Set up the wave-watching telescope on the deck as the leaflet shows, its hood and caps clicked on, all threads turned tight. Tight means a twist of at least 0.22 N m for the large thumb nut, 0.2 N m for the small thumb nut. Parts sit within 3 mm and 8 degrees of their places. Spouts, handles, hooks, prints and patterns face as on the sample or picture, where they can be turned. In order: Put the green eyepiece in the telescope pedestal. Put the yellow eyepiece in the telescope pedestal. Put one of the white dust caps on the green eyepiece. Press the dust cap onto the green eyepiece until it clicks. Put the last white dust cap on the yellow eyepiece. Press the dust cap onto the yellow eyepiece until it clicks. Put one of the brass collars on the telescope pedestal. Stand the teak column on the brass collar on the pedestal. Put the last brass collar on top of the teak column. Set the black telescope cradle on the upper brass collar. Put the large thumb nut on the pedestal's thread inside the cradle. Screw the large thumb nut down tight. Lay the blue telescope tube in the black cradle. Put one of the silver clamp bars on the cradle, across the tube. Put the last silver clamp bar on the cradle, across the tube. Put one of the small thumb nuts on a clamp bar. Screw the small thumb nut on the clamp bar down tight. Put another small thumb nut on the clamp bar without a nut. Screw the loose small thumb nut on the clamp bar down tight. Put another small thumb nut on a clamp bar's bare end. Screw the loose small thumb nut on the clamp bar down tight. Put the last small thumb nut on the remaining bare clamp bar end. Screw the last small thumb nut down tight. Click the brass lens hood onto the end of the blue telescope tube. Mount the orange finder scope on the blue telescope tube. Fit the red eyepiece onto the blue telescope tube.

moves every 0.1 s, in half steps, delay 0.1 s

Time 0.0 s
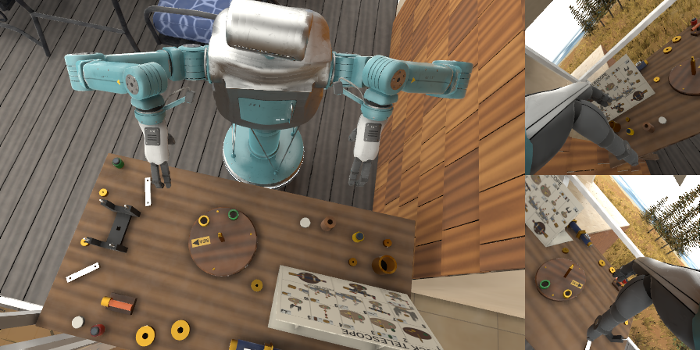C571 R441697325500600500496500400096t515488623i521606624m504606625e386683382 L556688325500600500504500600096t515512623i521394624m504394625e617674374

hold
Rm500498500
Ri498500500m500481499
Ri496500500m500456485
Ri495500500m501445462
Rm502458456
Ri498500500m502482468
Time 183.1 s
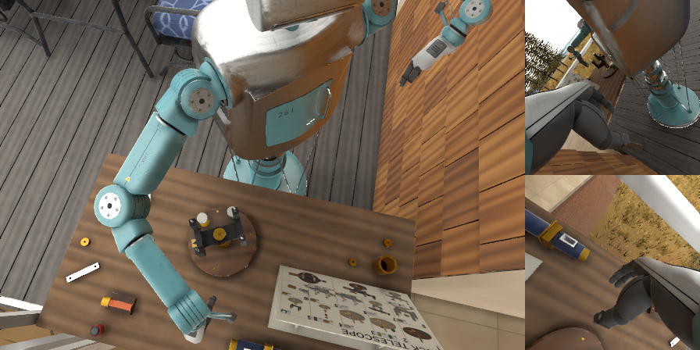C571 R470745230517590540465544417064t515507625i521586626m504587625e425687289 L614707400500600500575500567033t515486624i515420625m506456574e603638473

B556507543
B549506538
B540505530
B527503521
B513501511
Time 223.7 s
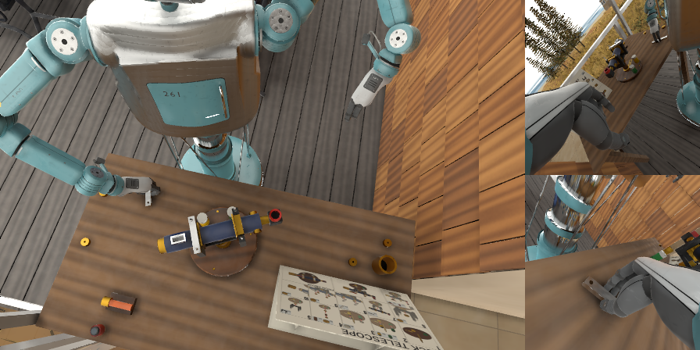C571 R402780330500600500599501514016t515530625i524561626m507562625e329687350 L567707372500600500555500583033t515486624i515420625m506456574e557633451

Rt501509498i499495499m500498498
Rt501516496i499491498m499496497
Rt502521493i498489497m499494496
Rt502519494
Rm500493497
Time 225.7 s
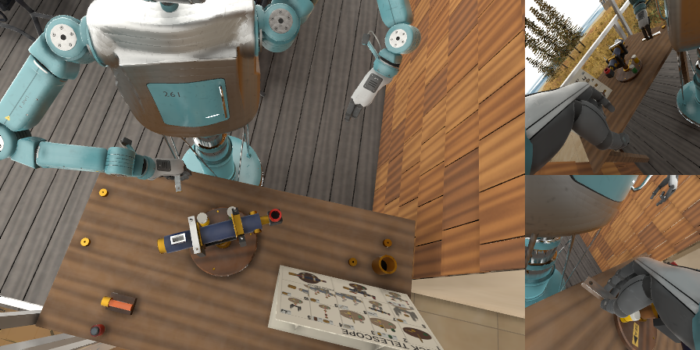C571 R436747333500600500598500518013t515532624i523559626m507560625e343688333 L567707372500600500555500583033t515486624i515420625m506456574e557633451

R585430469500496500500e581478437
R584430462e583470441
R582430459500496500500
R582434454
R580436449499498498500
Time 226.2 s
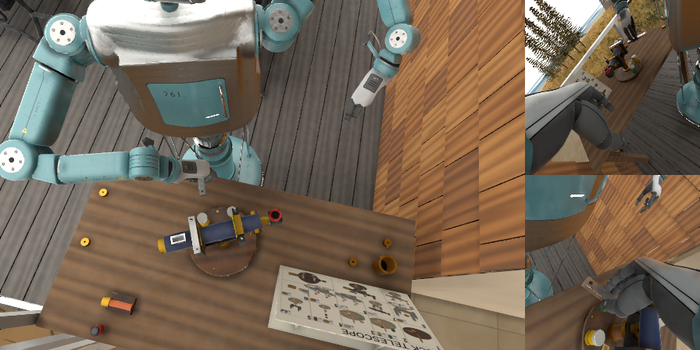C571 R458729325500600500598500521013t515532624i523559626m507560625e364683318 L567707372500600500555500583033t515486624i515420625m506456574e557633451

R579442441499498498500
R575448433499496498500
R571460424
R563472415
R546494411498498501500i498489496
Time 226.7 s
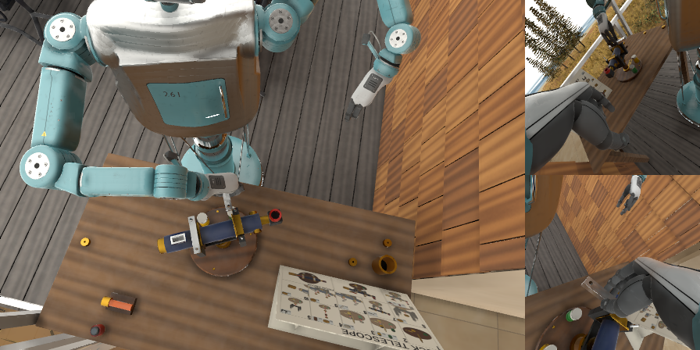C571 R478715309500600500597500524013t515532624i523559626m507560625e385676311 L567707372500600500555500583033t515486624i515420625m506456574e557633451

R528516417498496501500
R512530444
R503534472
R499522492
hold
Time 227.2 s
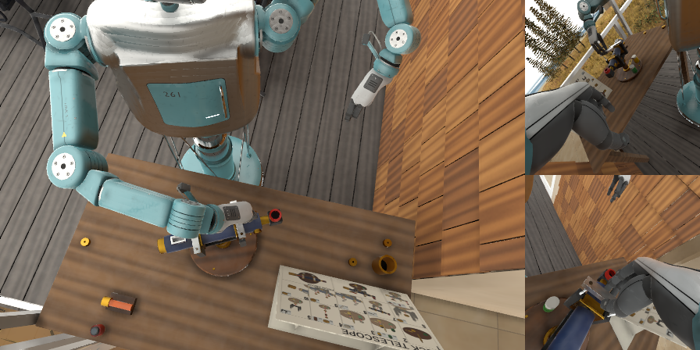C571 R485718293500600500597500526013t515532624i523559626m507560625e398676311 L567707372500600500555500583033t515486624i515420625m506456574e557633451

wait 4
R500500500
hold
hold
R500502500503500497500
R499504498509500491500
R499506498510502489500
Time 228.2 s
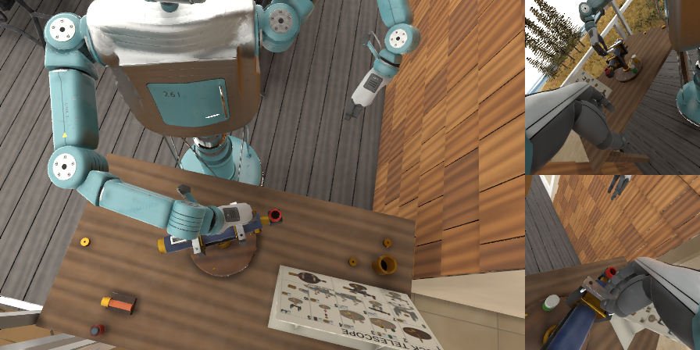C571 R485719292501600500597499526013t515532624i523559626m507560625e398677312 L567707372500600500555500583033t515486624i515420625m506456574e557633451

R499508498507502492500
R500508500
R500510500502500499500
R501510502
R500512500
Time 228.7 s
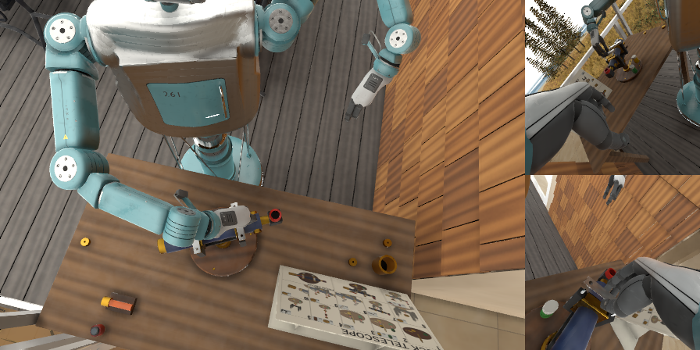C571 R485721292506600506597493525013t515532624i523559625m507560625e397680312 L567707372500600500555500583033t515486624i515420625m506456574e557633451

R500500500
hold
hold
hold
hold
hold
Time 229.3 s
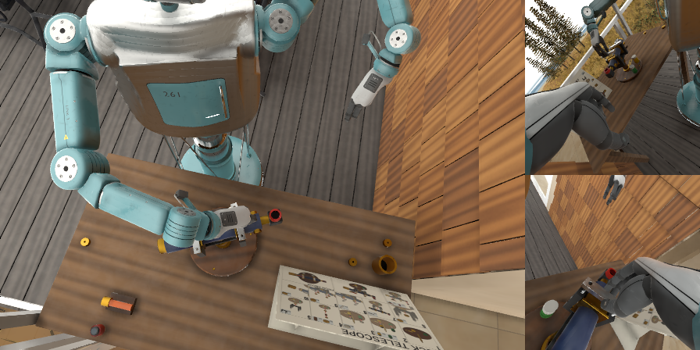C571 R485722292506600506597493525013t515532624i523559625m507560625e397680312 L567707372500600500555500583033t515486624i515420625m506456574e557633451

R500492500
R501486502
R501488502
hold
Rt503517495i499488496
hold
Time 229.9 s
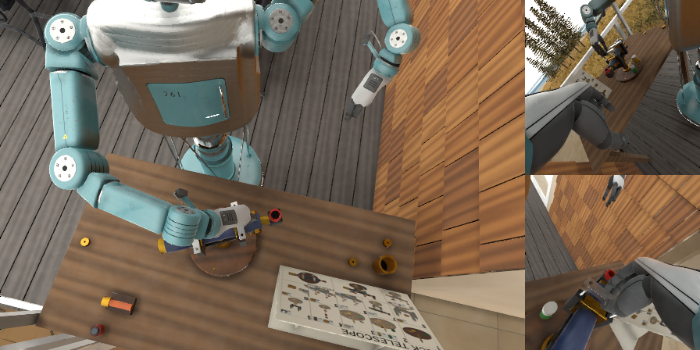C571 R485720293506600506597493525013t515532624i523559625m507560625e397679312 L567707372500600500555500583033t515486624i515420625m506456574e557633451

hold
hold
hold
R499500498499502503500
R501502497494506507500
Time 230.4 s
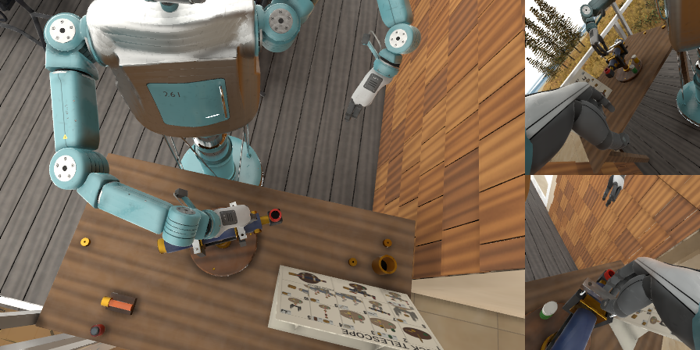C571 R485720292506600506597493524013t515531624i525558625m507560625e397679312 L567707372500600500555500583033t515486624i515420625m506456574e557633451

R501506497493506510500
R501508497
R502510499499502503500
R500510500
R500510500
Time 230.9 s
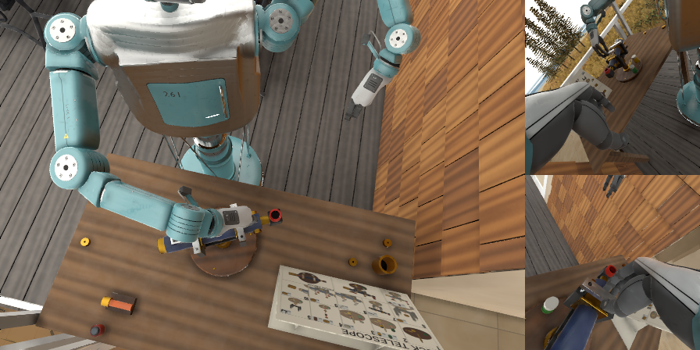C571 R485722292501600503598498521013t515531624i525558625m507560625e397678312 L567707372500600500555500583033t515486624i515420625m506456574e557633451

R500512500
R500512500
R500512500
R500512500t504518494
R501512502
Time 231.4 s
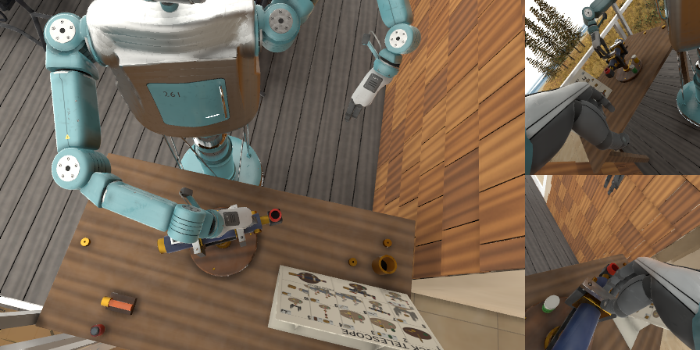C571 R485725292501600503598498521013t515531624i525558625m507560625e398680312 L567707372500600500555500583033t515486624i515420625m506456574e557633451

R501510502
R500510500
R500510500
R500510500
R500508500
